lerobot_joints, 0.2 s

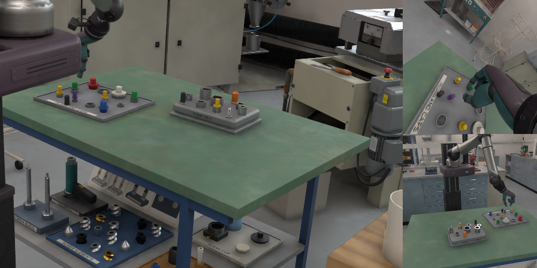R joints -31 66 -21 82 -92 -50 53, 555 268 91, 1 3 -100, 17 99 3, 9, tips 15 30 124, 15 64 125, 6 44 75, -10 40 66, -21 40 59. Torso joints 877. Base. Camera -863 -917 621, 82 44 -36, 49 -87 7
{"j1.pos": -31.1, "j2.pos": 66.3, "j3.pos": -21.5, "j4.pos": 82.3, "j5.pos": -91.9, "j6.pos": -49.6, "j7.pos": 52.9, "grip.pos": 9, "thumb_x.pos": 15.0, "thumb_y.pos": 29.9, "thumb_z.pos": 124.3, "index_x.pos": 15.2, "index_y.pos": 63.9, "index_z.pos": 125.3, "middle_x.pos": 6.5, "middle_y.pos": 43.6, "middle_z.pos": 74.8, "ring_x.pos": -9.7, "ring_y.pos": 39.8, "ring_z.pos": 66.4, "little_x.pos": -21.4, "little_y.pos": 39.6, "little_z.pos": 59.2, "t1.pos": 876.7, "forward.pos": 0.0, "left.pos": 0.0, "turn_left.pos": 0.0}

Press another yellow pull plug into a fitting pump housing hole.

{"j1.pos": -34.5, "j2.pos": 67.6, "j3.pos": -19.7, "j4.pos": 80.8, "j5.pos": -90.7, "j6.pos": -47.2, "j7.pos": 54.2, "grip.pos": 9, "thumb_x.pos": 14.8, "thumb_y.pos": 29.6, "thumb_z.pos": 124.4, "index_x.pos": 15.0, "index_y.pos": 64.0, "index_z.pos": 125.3, "middle_x.pos": 6.4, "middle_y.pos": 43.6, "middle_z.pos": 75.0, "ring_x.pos": -9.8, "ring_y.pos": 39.8, "ring_z.pos": 66.6, "little_x.pos": -21.1, "little_y.pos": 39.5, "little_z.pos": 58.6, "t1.pos": 876.7, "forward.pos": 0.1, "left.pos": 0.0, "turn_left.pos": 0.0}
